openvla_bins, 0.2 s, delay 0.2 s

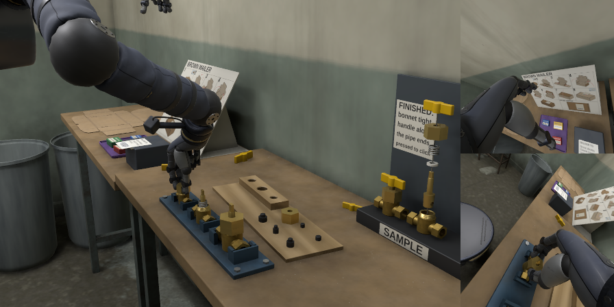R -108 72 1101, 3 96 29, -45 -25 86, 19, tips 15 28 124, 24 62 124, 6 63 125, -10 43 56, -22 42 51. L -216 -420 1431, 2 95 30, -48 27 -83, 96, tips 15 12 123, 21 -106 124, 4 -106 125, -13 -107 122, -28 -104 102. Base. Camera 448, -3 -95 -30

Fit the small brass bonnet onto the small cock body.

128 128 129 130 202 151 13 128 128 128 128 128 128 128 128 128 128 128 128 128 128 128 128 128 128 128 128 128 255 128 128 128 128 128 128 128 128 128 128 128 128 128 128 128 128 128 128
